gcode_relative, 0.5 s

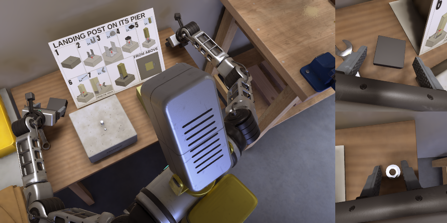R 584 -489 779, 50 -6 -86, -11 -99 0, 38. L 636 132 829, 44 -55 -71, -78 -62 0, 89. Base. Camera -3 219 1914, 26 -35 -90, -69 -72 7

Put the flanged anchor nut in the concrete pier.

T1 G91 G1 X0.1 Y-0.4 Z-0.6 A0.0 B0.0 C0.0 S0.0
